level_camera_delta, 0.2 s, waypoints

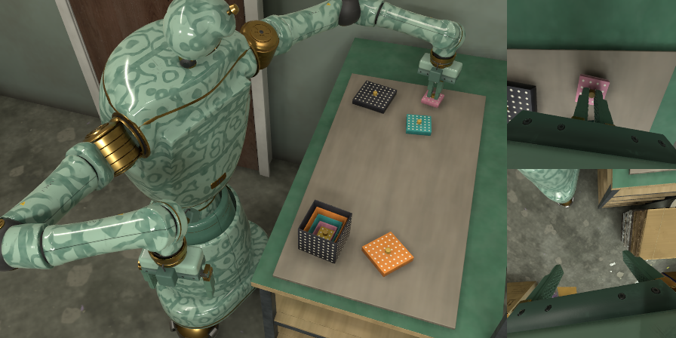R -207 931 531, 1 100 0, 98 -1 -21, 110. L 475 1081 1243, 0 100 0, 84 0 -54, 11. Camera 1121, -5 74 67, 100 7 0

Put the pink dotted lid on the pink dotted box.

R500500500500499501500 L472459462500500500496
